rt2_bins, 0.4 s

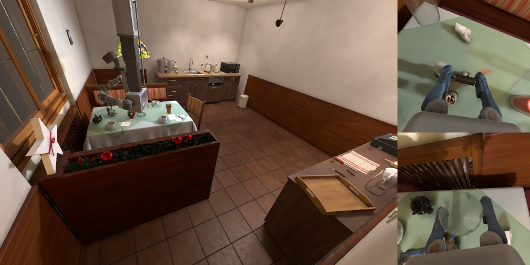R 584 -254 239, 60 42 -68, 57 -82 0, 58. L 429 -207 151, 34 -67 -66, -89 -46 0, 39. Base. Camera -593 1733 1028, -8 -84 -54, -100 4 9

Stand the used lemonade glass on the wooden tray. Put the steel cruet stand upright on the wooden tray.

0 125 135 144 128 128 129 85 123 151 186 128 129 145 255 128 128 128
